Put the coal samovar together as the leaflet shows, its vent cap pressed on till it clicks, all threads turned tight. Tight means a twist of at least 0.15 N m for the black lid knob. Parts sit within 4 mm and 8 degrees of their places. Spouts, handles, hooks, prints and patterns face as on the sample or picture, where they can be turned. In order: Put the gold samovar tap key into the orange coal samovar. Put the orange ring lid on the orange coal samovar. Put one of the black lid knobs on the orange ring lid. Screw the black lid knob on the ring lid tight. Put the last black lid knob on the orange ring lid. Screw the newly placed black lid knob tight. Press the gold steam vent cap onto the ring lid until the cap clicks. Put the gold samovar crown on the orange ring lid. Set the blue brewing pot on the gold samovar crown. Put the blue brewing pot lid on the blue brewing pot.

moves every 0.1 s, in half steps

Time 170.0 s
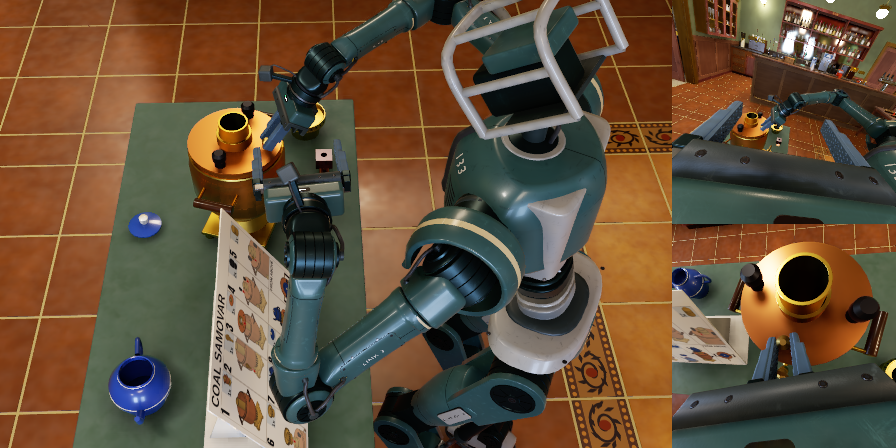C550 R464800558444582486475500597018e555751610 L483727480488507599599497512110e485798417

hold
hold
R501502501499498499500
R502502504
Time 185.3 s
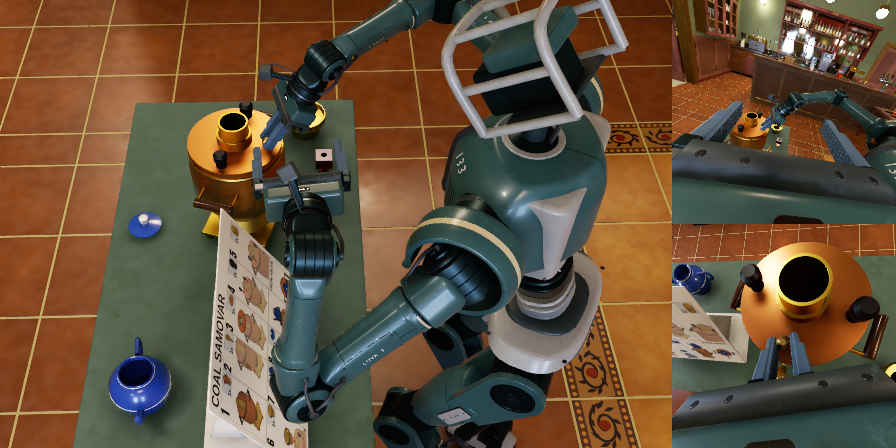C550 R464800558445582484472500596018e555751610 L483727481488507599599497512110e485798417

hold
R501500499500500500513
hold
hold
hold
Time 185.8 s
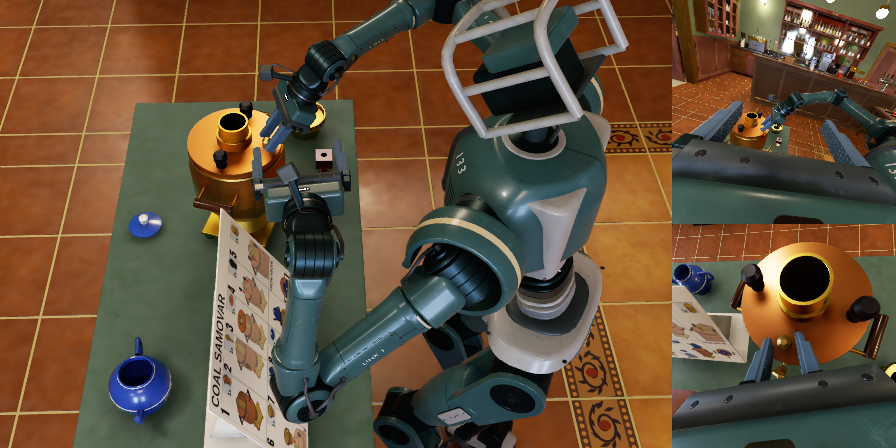C550 R464800558445582484472500596031e555751610 L483727480488507599599497512110e485798417

hold
hold
R504488501
R510474504
R516464515
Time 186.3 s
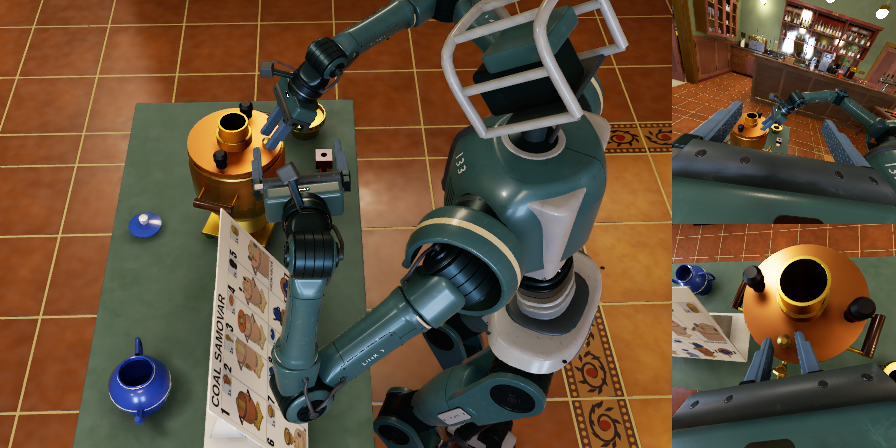C550 R465797558445582484472500596031e556750611 L483727481488507599599497512110e485798417

R522468526499502499540
R526484551500506500540
R530504577500512500540
R533522594500518503540e564510534
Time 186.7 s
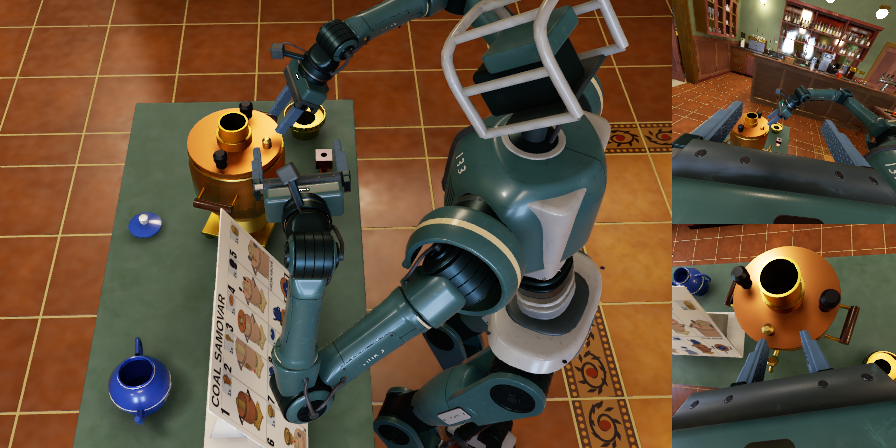C550 R470793566444582486475500597045e565749616 L483727480488507599599497512110e485798417

R535532601500522503540e568512533
R534536599500522503540
R531540599499522501540
R526546598499522504534
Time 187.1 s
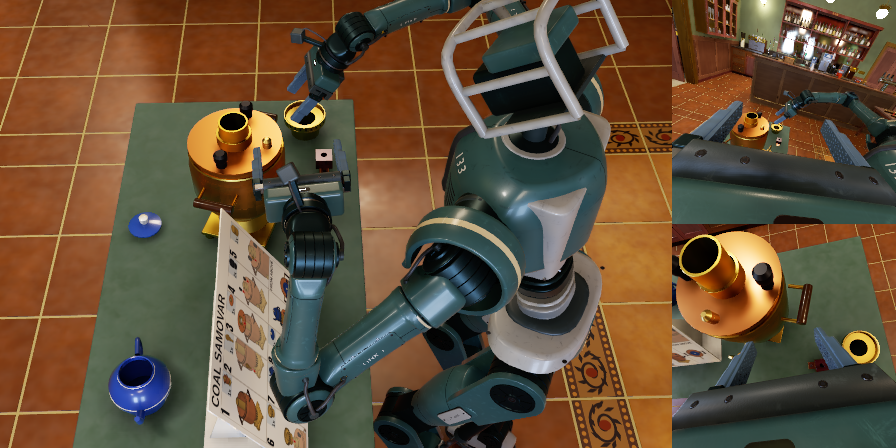C550 R477800586441581494490500599081e578753622 L483727480489507599599497512110e486798417

R523552595500522503500
R521562593500522503500
R516566589500522503500e531524507
R516572586502522504500e526522505
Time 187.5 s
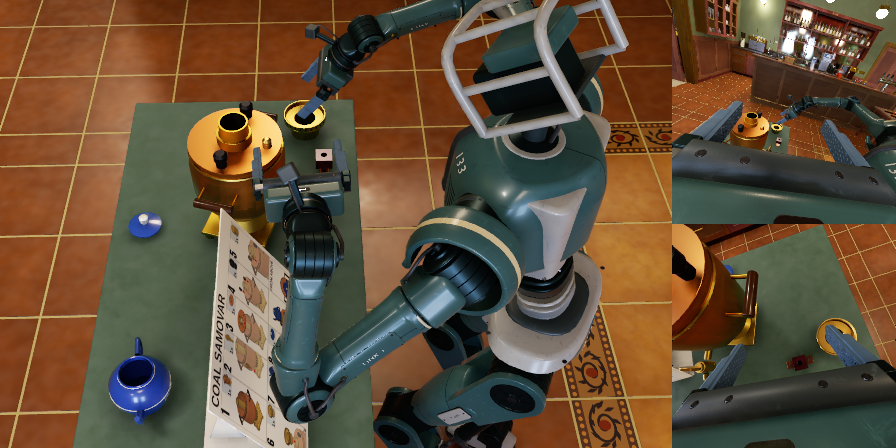C550 R482813608439579504508500600110e587759624 L483727480488507599599497512110e486798417

R513572583502522504500
R514576582502522504500
R512574579502522504500
R507578572500520503500
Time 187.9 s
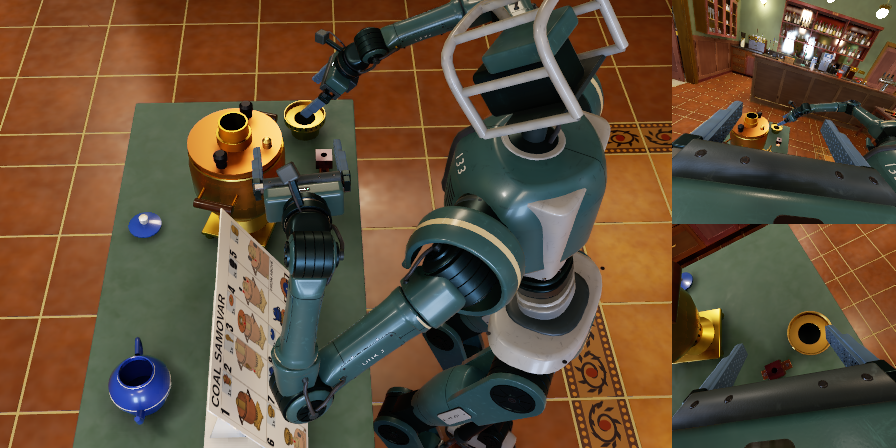C550 R485829625438577515523500597110e590764625 L483727481488507599599497512110e485798417

R501576561500518503500
R495564541501512501500
R491548524
R492528512e480510495
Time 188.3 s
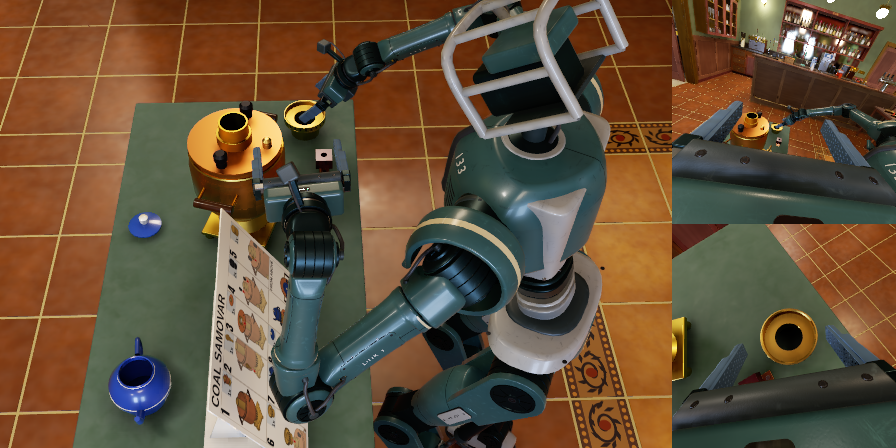C550 R485841634439576520531500595110e587771623 L483727481488507599599497512110e485798417

R496518504e489502498
R496506502
hold
hold
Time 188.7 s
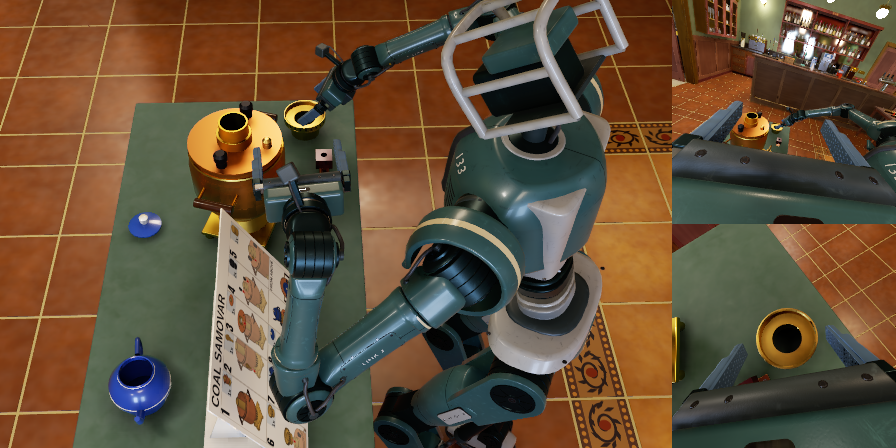C550 R484844636439576520532500595110e585771623 L483727481488507599599497512110e485798417

hold
hold
R497510500
R494520503
R487532505
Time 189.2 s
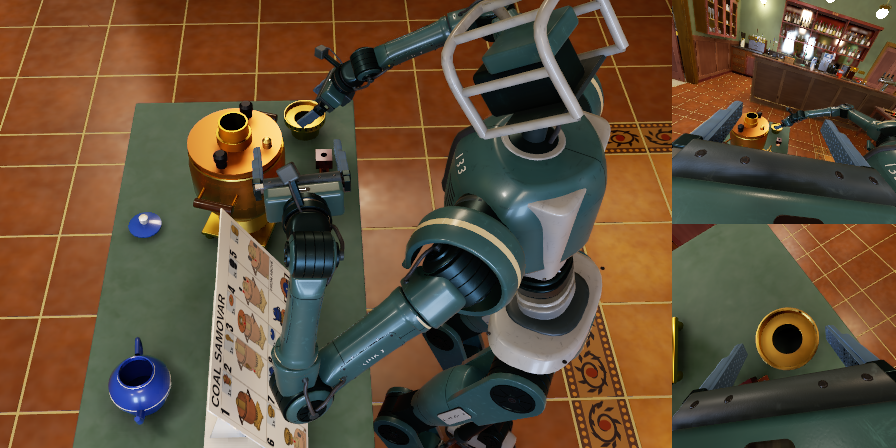C550 R483846636439576520531500595110e584772623 L483727480488507599599497512110e485798417

R482538508500502500500
R482538505
R487528505
R494518503
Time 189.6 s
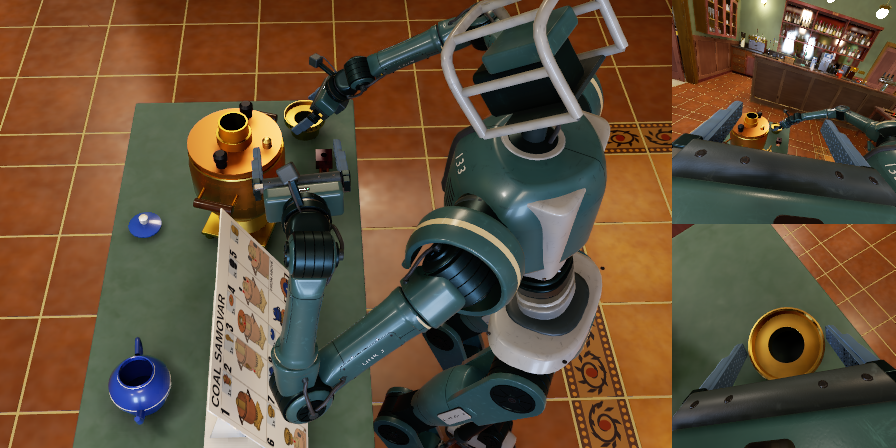C550 R480853637439577521532500595110e579776621 L483727481488507599599497512110e485798417

R496512502
hold
R499502501
hold
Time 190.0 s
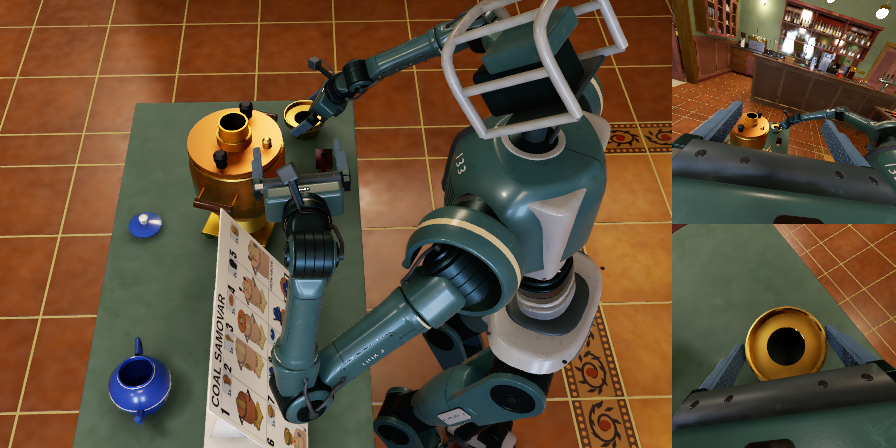C550 R479855637439576521532500595110e578777620 L483727481488507599599497512110e485798417

R500500500500500500460
R500500500500500500460
R500500500500500500460
R500500500500500500460
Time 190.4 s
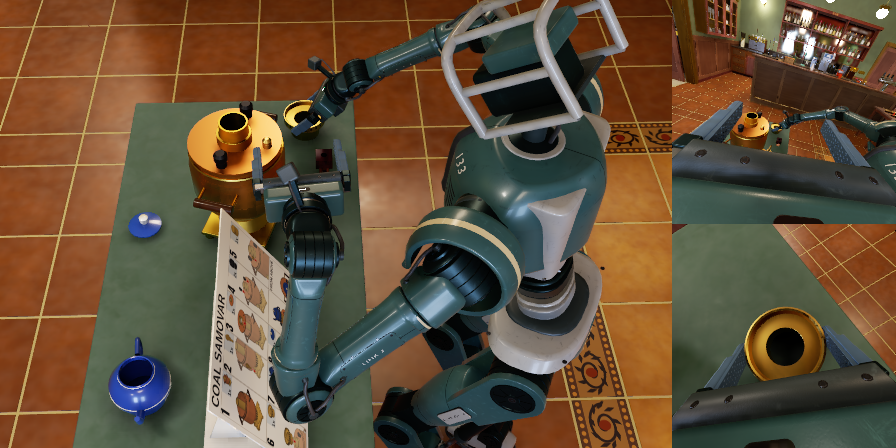C550 R479855637439576521532500595101e578777620 L483727481488507599599497512110e485798417

R500500500500500500490
R500500500500500500490
R500500500500500500490
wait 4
R500484500
R499466499
R493438490500498500500e506466508
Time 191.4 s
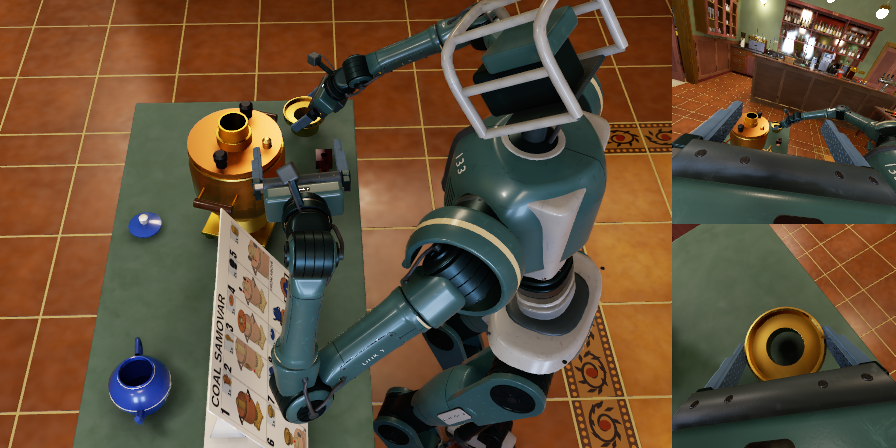C550 R479850637439577521532500595100e579776621 L483727481488507599599497512110e485798417

R484418479500496500500e503456508
R476402470500490500500
R472398463500486500500
R469396457500484500500
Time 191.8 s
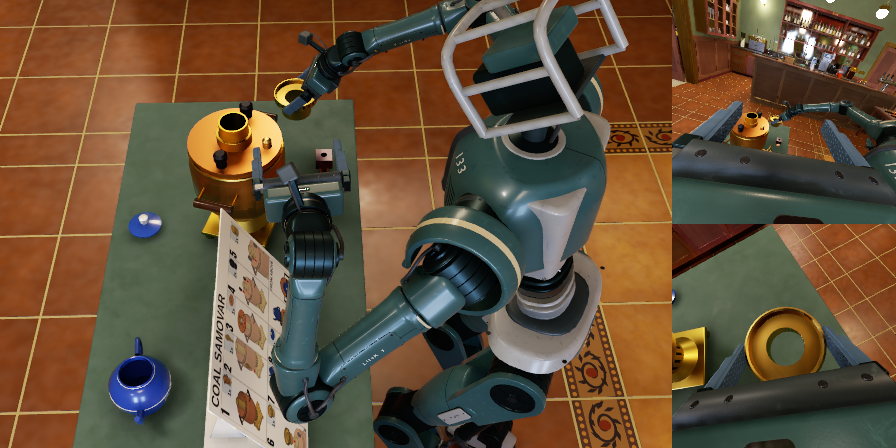C550 R474830631438576516525500597100e580767622 L483727481488507599599497512110e486798417

R469398455500484500500
R466396452500484500500
R467400450500484500500e481458494
R467400447500484500500e476458491
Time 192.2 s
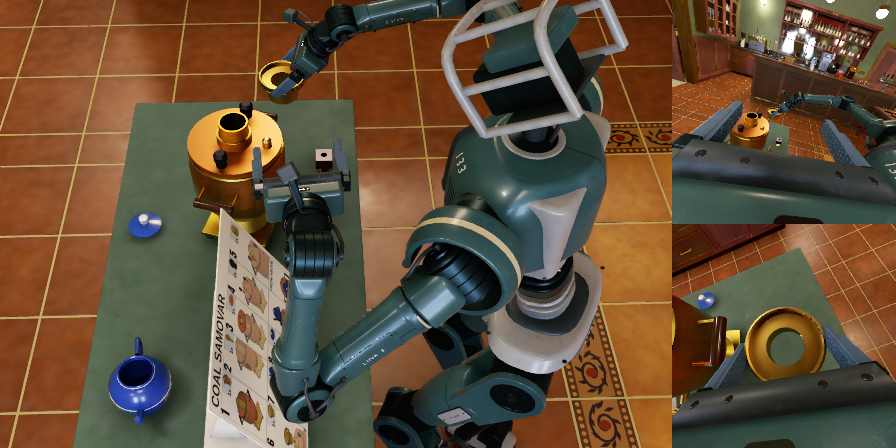C550 R467809620436577509514500599100e577759622 L483727481488507599599497512110e486798417

R470404445500484500500e477460490
R469406442500484500500e470460486
R468406438500484500500
R469410433500484500500
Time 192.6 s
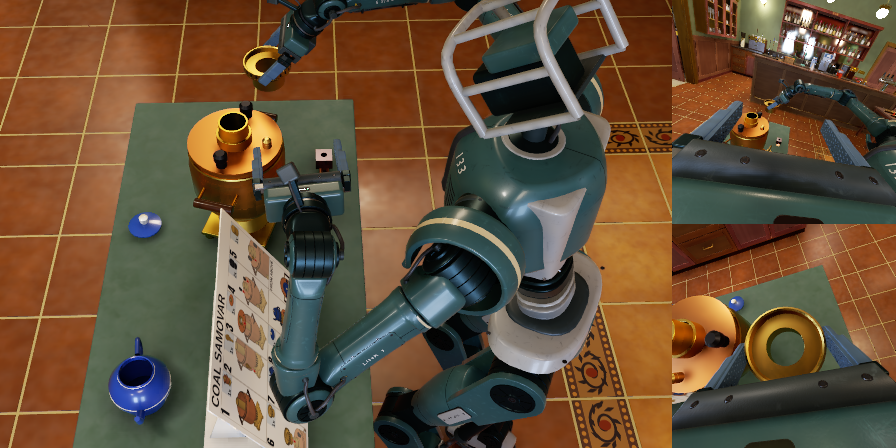C550 R461790608436577502502499600100e571750619 L483727481488507599599497512110e485798417

R469414428499484501500
R471424419499484501500
R471434411500484500500
R472454401500484500500
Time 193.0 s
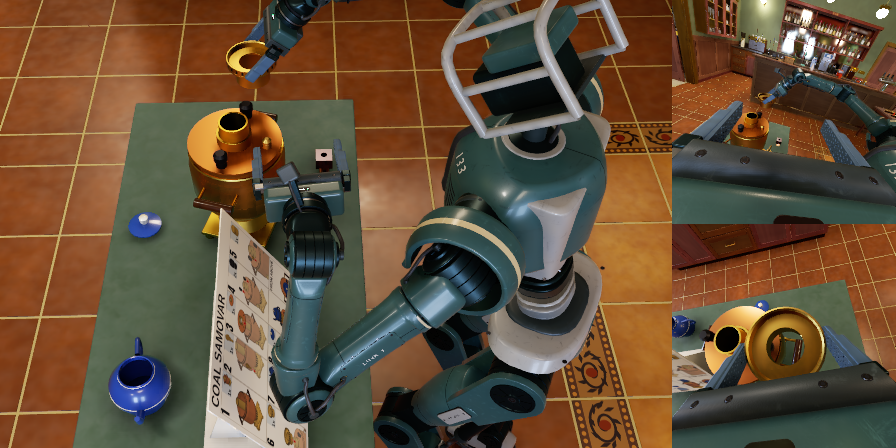C550 R455775591436577494490500600100e563744614 L483727481488507599599497512110e485798417

R475470392500484500500
R477488389500486500500
R479498396500488500500
R481508417
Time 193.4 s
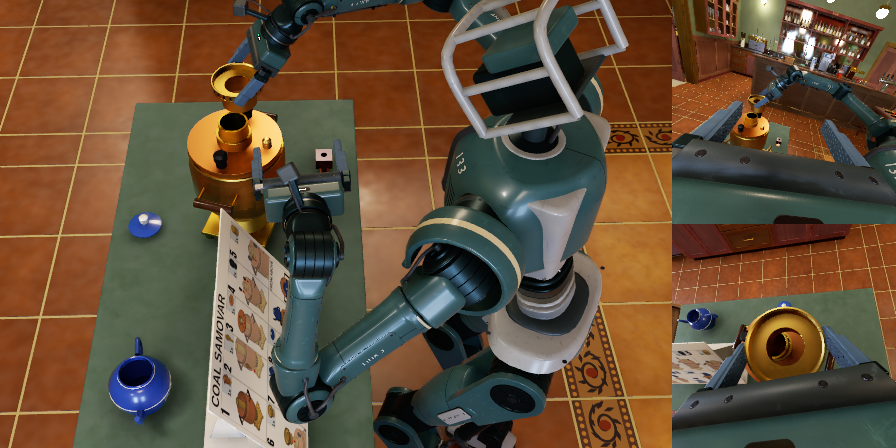C550 R450772568437577488481500598100e553741606 L483727480488507599599497512110e485798417

R484514444499496501500e474494476
R488516469
R491510486
R496508496
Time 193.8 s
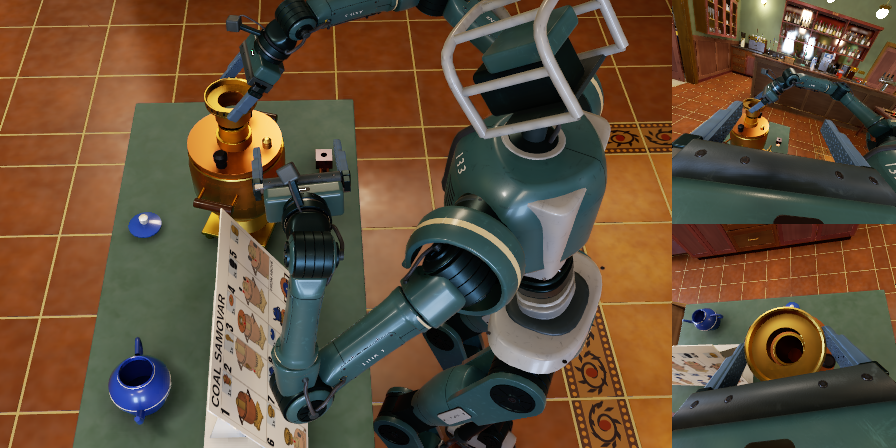C550 R447775563437576487480500598100e549740603 L483727481488507599599497512110e485798417

hold
hold
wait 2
R499508499
R499518499
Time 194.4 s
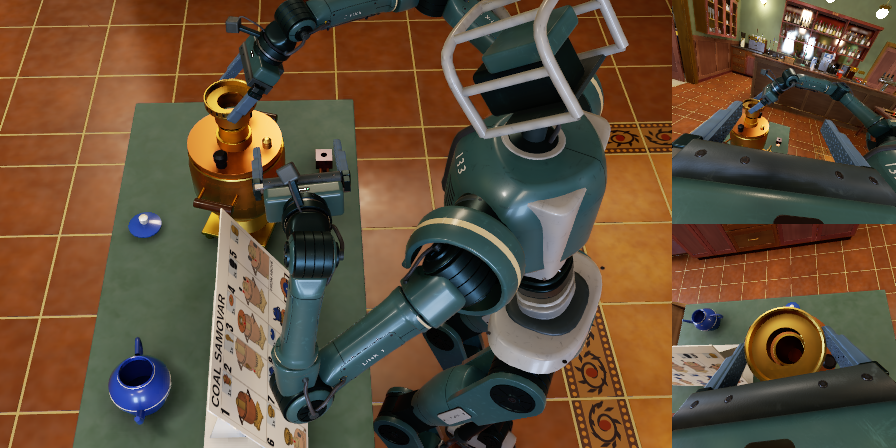C550 R447776562437576487480500598100e549741602 L483727481488507599599497512110e485798417

R499524499
R500522500
R500528500
R500534500
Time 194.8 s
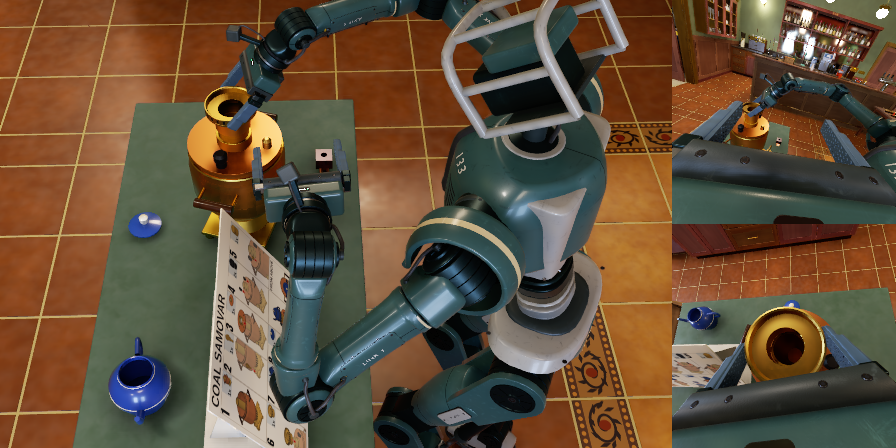C550 R447780562437576487480500598100e548743603 L483727481488507599599497512110e485798417

R500530500
R501522499
hold
hold
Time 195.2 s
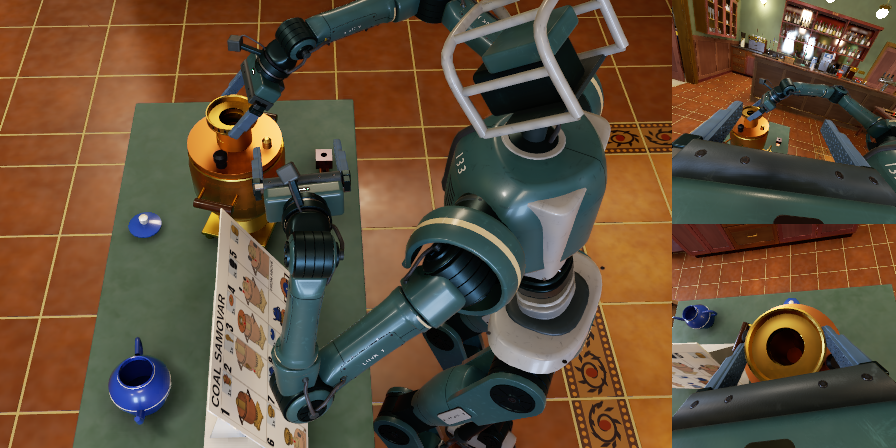C550 R447786562437576487480500598100e548745603 L483727481488507599599497512110e485798417

R499502499
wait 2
R500500500
R500500500500500500510
hold
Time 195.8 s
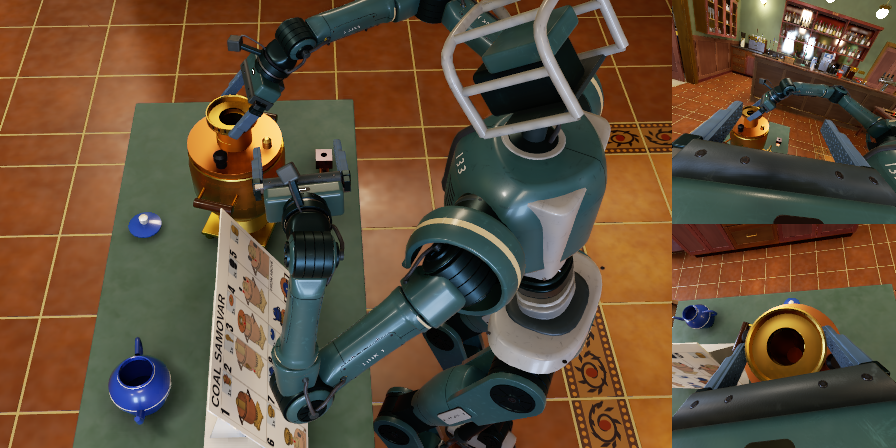C550 R447786562437576487480500598106e548745603 L483727481488507599599497512110e485798417

hold
R500498500
hold
hold
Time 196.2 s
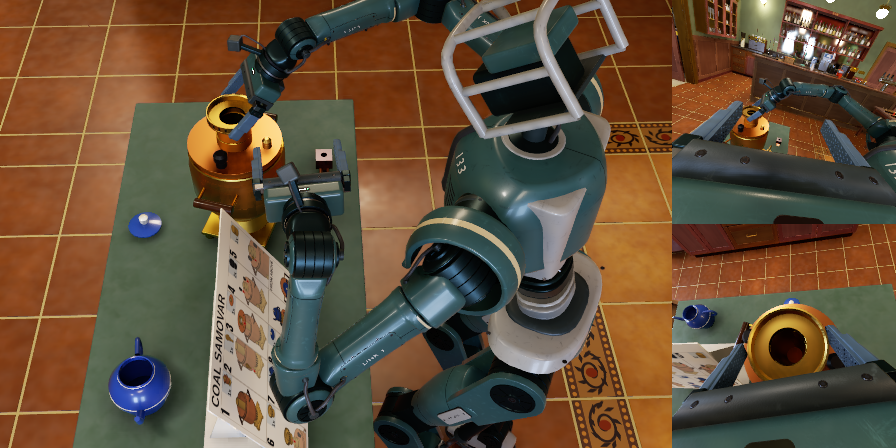C550 R447786562437576487480500598110e548745603 L483727481488507599599497512110e485798417

hold
R504488501
R510476504
R517460505
R520450505500500500476
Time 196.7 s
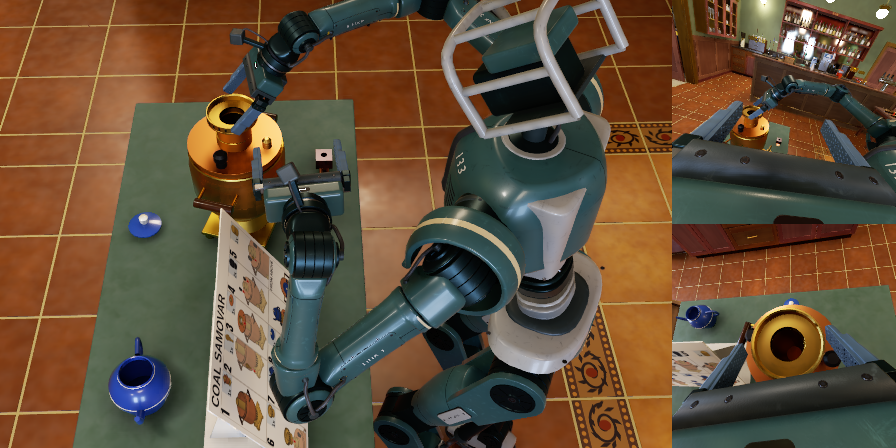C550 R449781563437576487480500598110e550743604 L483727480488507599599497512110e485798417

R514434505
R507426510500498500500
R503434511
R500452508
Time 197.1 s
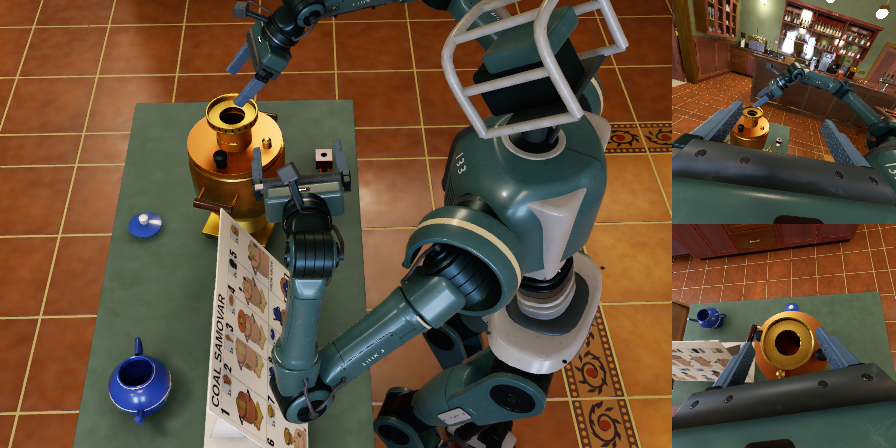C550 R451769564437576487479500598086e552738604 L483727480488507599599497512110e485798417

R499470504
R497482503
hold
hold
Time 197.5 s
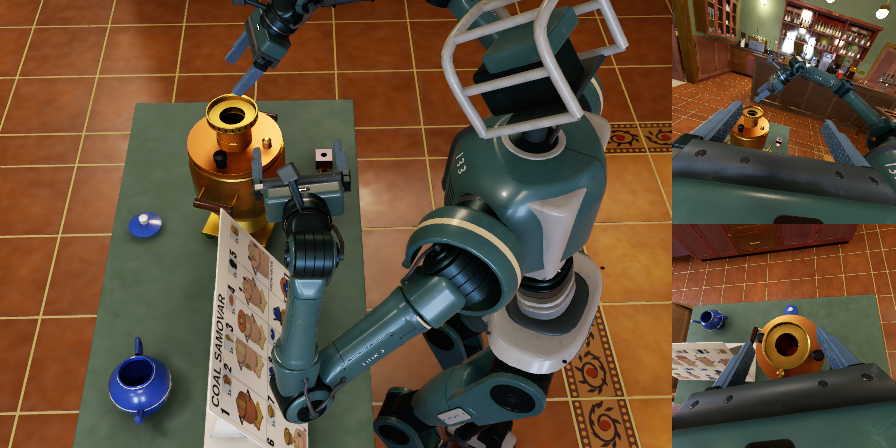C550 R451763565437576487479500598086e552736604 L483727481488507599599497512110e485798417

hold
B500500502
B500499507
B500498515
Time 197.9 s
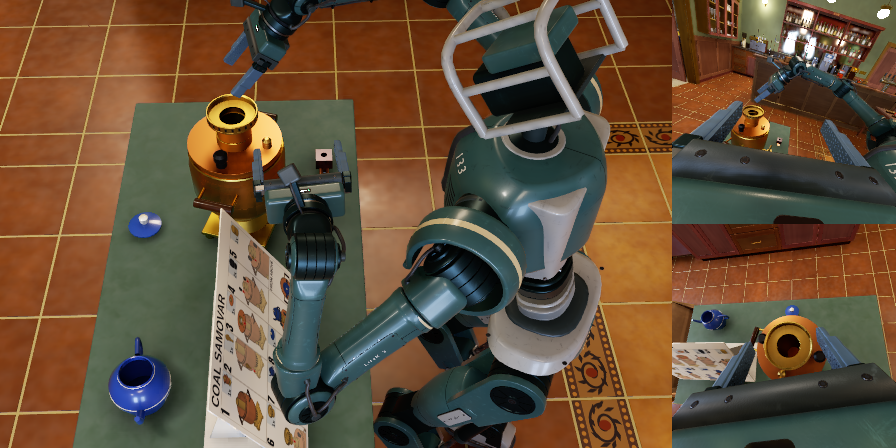C550 R450763564437576486478500597086e551736603 L484727479487507599599497513110e486798416

B499498523
B499497531
B498497539
B498496547
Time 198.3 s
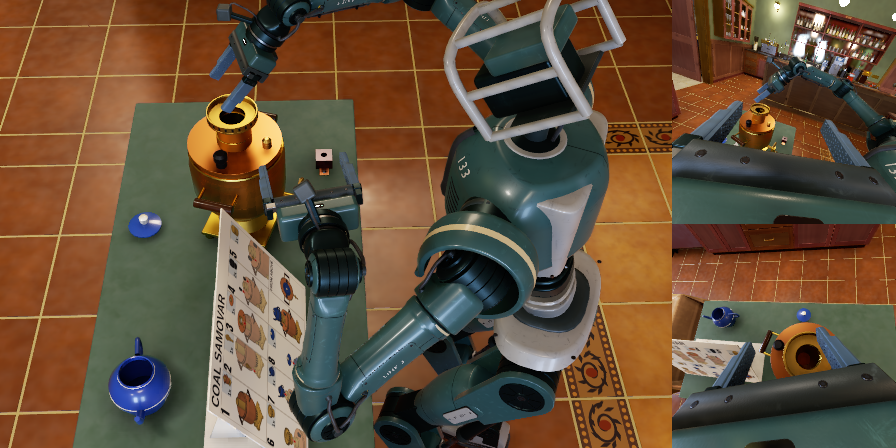C550 R444763551439576480468500595086e543736601 L486727471478507597597497523110e494798409

B498495553
B498495559
B498494565
B498494571
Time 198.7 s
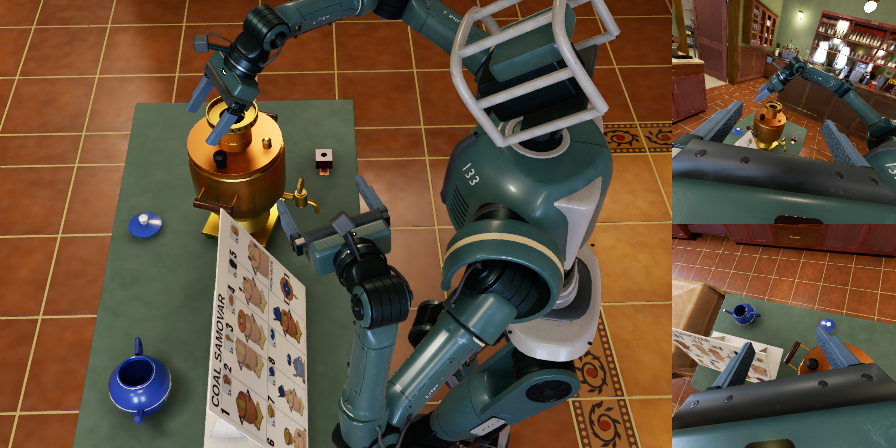C550 R438763527443576469452500588086e526736594 L493727455461507592592497539110e511798396

B498493575
B497493580
B497493582
B497493584
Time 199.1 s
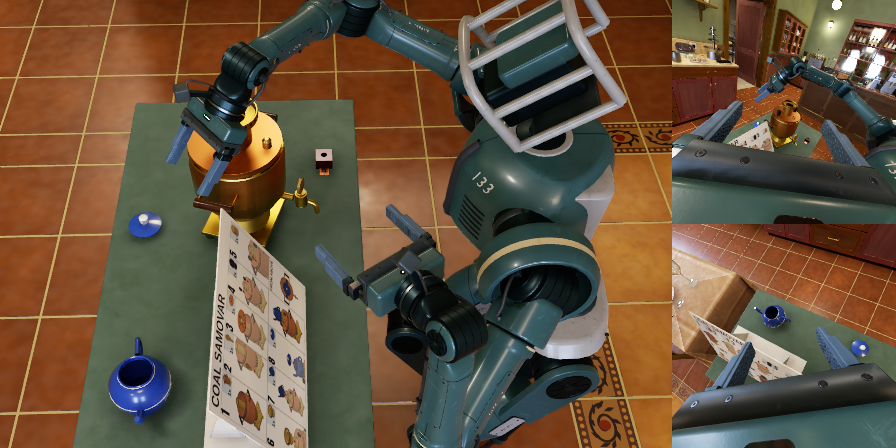C550 R436763495452576457433500575086e507736580 L506727437441507580580497559110e536798384

B498492586
B497492588
B497492587
B497492587
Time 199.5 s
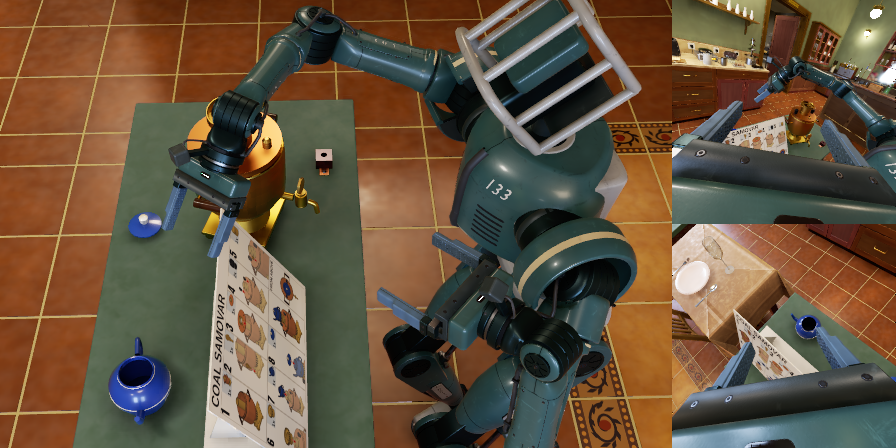C550 R441763464462576447419500558086e490736561 L522727424425507565565497576110e567798378

B498492585
B498493583
B497493580
B497493576
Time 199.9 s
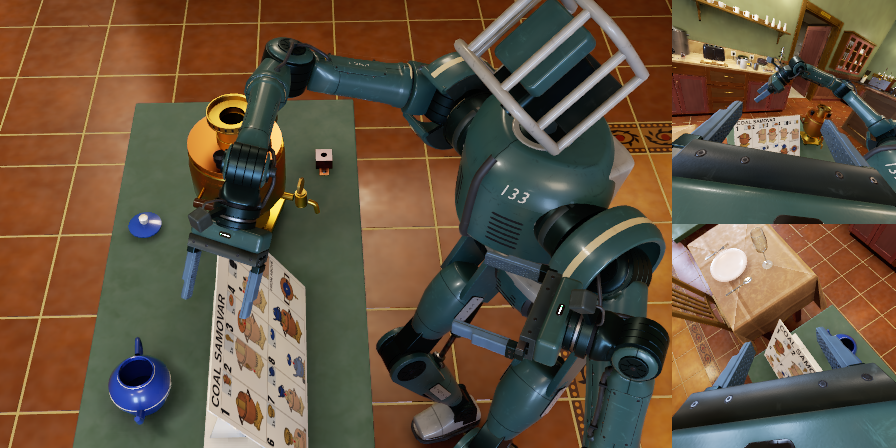C550 R454763433476576440407500537086e478736538 L542727413411507545545497589110e596798380

B497494573
B498494567
R500500500 B498495561
B498495555
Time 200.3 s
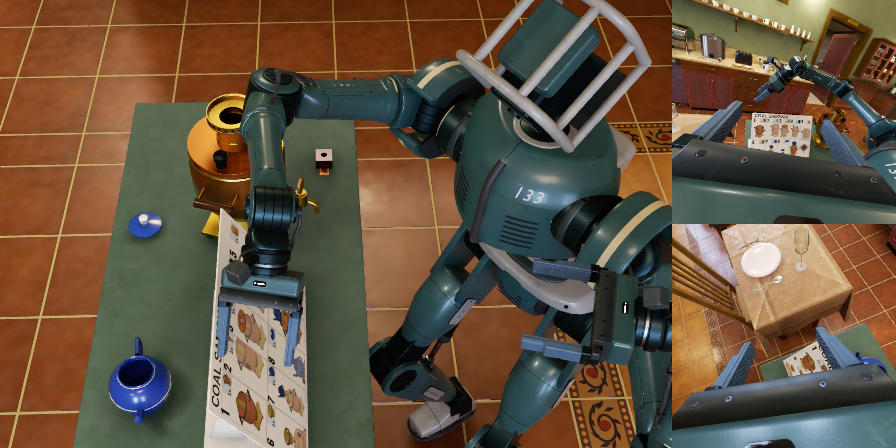C550 R472763408490576436401500516086e473736518 L562727408403507525525497597110e620798386

B499496549
B499496542
B499497534
B499498526
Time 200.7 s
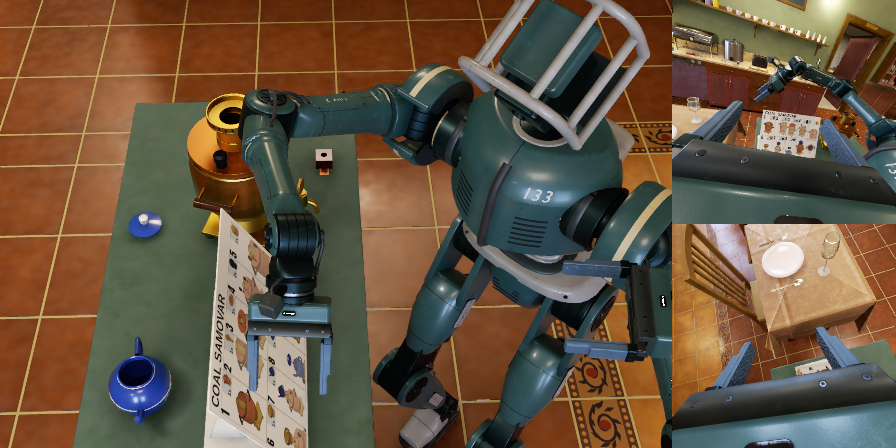C550 R483763397497576435400500504086e471736505 L573727407401507514514497599110e634798393

B499499517
B499499509
hold
hold
